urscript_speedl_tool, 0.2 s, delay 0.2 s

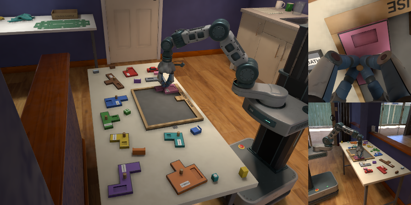R 90 681 1228, 0 100 0, -70 0 -71, 7, tips 0 -12 156, 13 0 157, 0 14 157, -14 0 157. Base. Camera 729, 1 56 83, 100 -3 0

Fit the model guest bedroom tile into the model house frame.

speedl(in_tool([0.001, 0.000, 0.002, 0.00, 0.00, 0.00]), a=5)
rq_move(255)
set_thumb([0.000, 0.000, 0.000])
set_index([0.000, 0.000, 0.000])
set_middle([0.000, -0.005, -0.004])
set_ring([0.000, 0.000, 0.000])
set_base([0.000, 0.000, 0.00])
